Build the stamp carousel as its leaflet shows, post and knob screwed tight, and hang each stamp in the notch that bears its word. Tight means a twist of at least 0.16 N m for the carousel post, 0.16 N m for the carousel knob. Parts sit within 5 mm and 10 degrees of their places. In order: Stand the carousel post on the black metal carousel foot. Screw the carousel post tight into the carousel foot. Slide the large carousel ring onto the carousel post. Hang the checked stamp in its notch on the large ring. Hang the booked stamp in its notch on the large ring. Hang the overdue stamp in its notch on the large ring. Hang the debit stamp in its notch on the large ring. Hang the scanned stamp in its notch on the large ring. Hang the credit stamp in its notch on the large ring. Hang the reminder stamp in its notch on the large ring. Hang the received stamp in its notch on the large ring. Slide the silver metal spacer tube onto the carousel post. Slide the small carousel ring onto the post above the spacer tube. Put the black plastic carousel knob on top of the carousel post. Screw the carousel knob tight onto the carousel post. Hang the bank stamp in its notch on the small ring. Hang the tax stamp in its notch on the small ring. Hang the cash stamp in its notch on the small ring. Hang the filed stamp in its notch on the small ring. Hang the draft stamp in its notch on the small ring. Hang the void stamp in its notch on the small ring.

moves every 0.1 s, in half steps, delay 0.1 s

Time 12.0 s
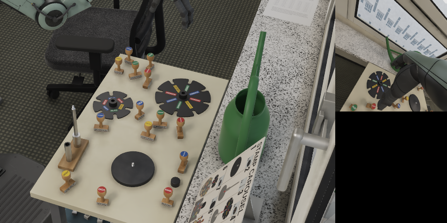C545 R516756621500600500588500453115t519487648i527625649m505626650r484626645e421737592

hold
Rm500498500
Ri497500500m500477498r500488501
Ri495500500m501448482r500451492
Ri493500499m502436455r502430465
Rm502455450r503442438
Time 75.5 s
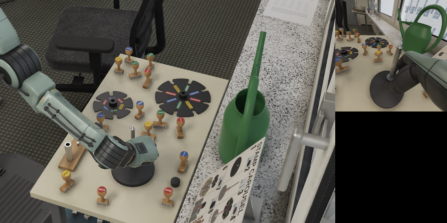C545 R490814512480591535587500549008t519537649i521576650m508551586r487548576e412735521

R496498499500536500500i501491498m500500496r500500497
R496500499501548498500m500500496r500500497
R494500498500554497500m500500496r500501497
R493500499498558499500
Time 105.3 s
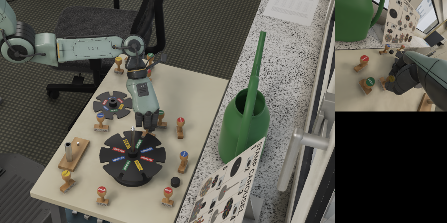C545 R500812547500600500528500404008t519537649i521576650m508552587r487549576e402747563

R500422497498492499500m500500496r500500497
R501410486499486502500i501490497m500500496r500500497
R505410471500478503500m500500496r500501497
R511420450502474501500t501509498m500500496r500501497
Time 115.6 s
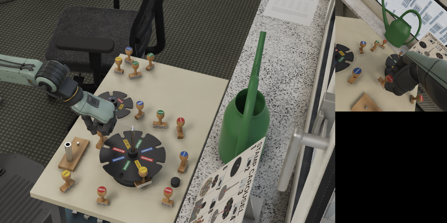C545 R463804526500600501600500493010t520535648i521575650m508554576r487551567e356754561

R494500485
hold
hold
hold
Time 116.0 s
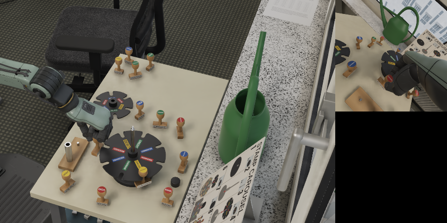C545 R461804523500600500600500493010t520535648i521575650m508554576r487551567e356754561

hold
R511502496
R521502489500498500500
R525504487
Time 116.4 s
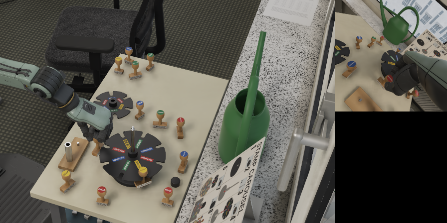C545 R463804522500600500600500493010t520535648i521575650m508554576r487551567e359754560

R527504488500498500500
R527504491
R523504493500498500500
R514506495
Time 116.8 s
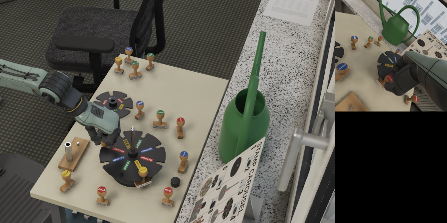C545 R469805519500600500600500495010t520535648i521575650m508554576r487551567e364755557

R505508497
R501506498
R500502500500500497500
hold
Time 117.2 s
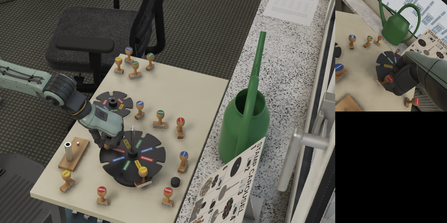C545 R470806519500600500600500496010t520535648i521575650m508554576r487551567e365755556

R500500500500500500500
hold
Rt500507499i501493499
Rt500502500i500498500
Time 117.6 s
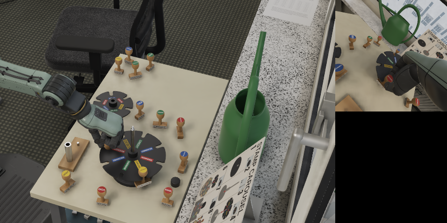C545 R470807519500600500600500496010t520535648i521575650m508554576r487551567e365755556

Rt500499500i500501500
hold
R500498500
R500484500t501499500i500501500
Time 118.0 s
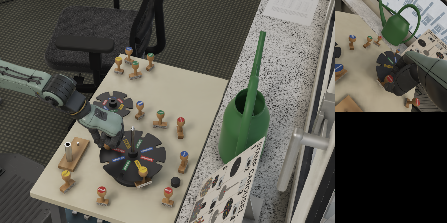C545 R470806519500600500600500496013t520533649i521576650m508554576r487551567e365755556

R500472500t500497500i499503500
R501470506t500493500i499508500m500499503r500499504
R502476517t500491500i499510500m500499504r500497507
R507488543500502500500t500494500i499508500m500499509r500497508
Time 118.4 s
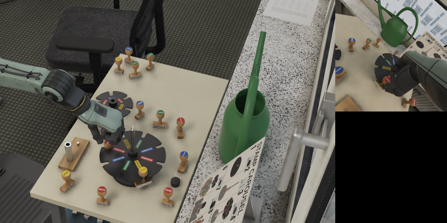C545 R471801520500600500600500495020t520529649i520582650m508554578r487550569e365755557

R511496567500506500500m499499509r500499507
R512500585500512500500m499500507r500500505
R513500594500516500500m500499504r500500504
R514500595500518500500m500500503r500500502
